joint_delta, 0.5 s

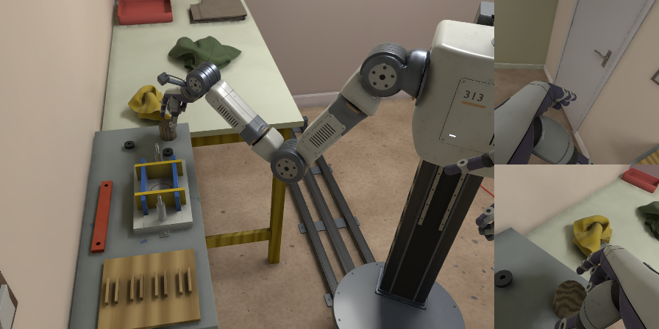R joints 8 28 91 98 -17 -84 40, 75 -810 58, 28 -25 -93, -67 -74 0, 50, tips 15 2 125, 15 90 126, 6 43 75, -10 40 66, -21 39 60. L joints 95 25 -70 138 45 -97 148, 434 -48 358, 36 -75 -56, -91 -42 -2, 96, tips 15 12 123, 21 -106 124, 4 -106 125, -13 -107 122, -28 -104 102. Torso joints 698. Base. Camera 999 -171 811, -71 -29 -64, -38 92 1

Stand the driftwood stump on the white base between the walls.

R499489503493501518503494t500504499i500497500m500500500r500500499l500499500 B500500500
